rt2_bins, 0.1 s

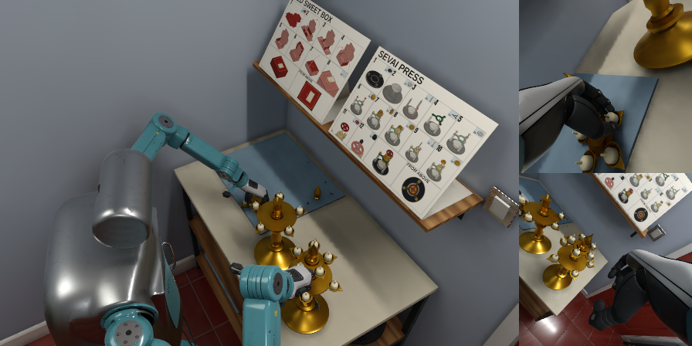R 428 -203 418, 0 0 -100, 90 44 0, 31, tips 16 15 107, 16 78 107, 6 43 74. L 480 407 36, 0 0 -100, -97 26 -1, 16, tips 15 -29 124, 24 -60 125, 7 -60 125. Base. Camera 239 -687 1347, 16 69 -71, 97 -23 -1

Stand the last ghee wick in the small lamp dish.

0 128 128 128 128 128 128 175 128 128 128 128 128 128 128 128 128 128 128 127 128 128 128 255 128 128 128 128 128 128 128 128 128 128 128 128
